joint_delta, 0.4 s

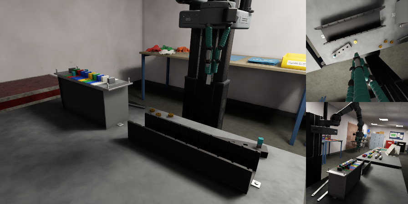R joints 3 -49 41 120 -4 22 13, 438 226 279, -1 0 -100, 45 -89 -1, 14. Torso joints 971. Base. Camera 1069 476 408, -74 -57 -36, -62 79 2

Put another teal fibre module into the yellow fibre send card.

R607530481557504457407497 B500500500
